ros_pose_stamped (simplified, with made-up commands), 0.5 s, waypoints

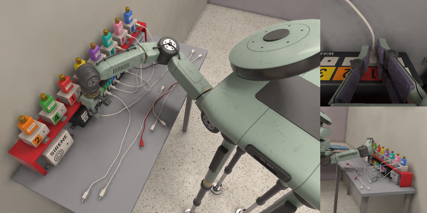R 635 354 50, 13 6 -99, -41 91 0, 13. Base. Camera -11 538 894, 45 -40 -80, -67 -74 0
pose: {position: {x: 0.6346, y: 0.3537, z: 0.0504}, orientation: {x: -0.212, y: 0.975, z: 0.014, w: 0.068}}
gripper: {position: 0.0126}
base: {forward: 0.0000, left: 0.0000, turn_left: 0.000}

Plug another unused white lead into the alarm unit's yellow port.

pose: {position: {x: 0.6345, y: 0.3529, z: 0.0499}, orientation: {x: -0.209, y: 0.975, z: 0.016, w: 0.077}}
gripper: {position: 0.0257}
base: {forward: 0.0002, left: 0.0001, turn_left: 0.000}
